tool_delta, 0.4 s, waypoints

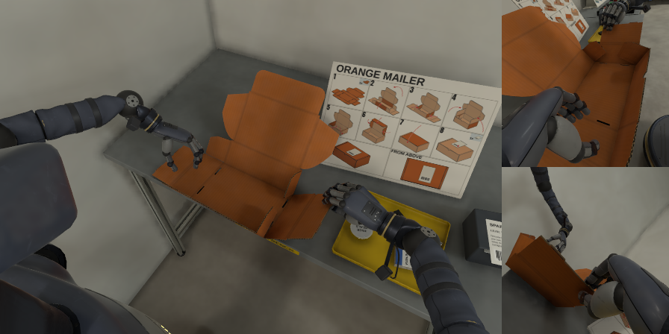R 142 722 454, -54 61 58, -55 -78 30, 0, tips 15 44 121, 16 56 124, 5 56 124, -12 56 121, -28 56 110. L -241 726 605, 7 91 -42, -98 -2 -20, 44, tips 15 -18 124, 21 -76 126, 4 -77 126, -13 -77 122, -28 -79 109. Base. Camera 1675, -6 78 63, 100 7 0

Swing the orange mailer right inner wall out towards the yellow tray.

R491463456496504499500t504524487i503482492m500493497r500499500l500501500 L500501501500500500501t500500500i500500500m500500500r500500500l500501500 B500500500
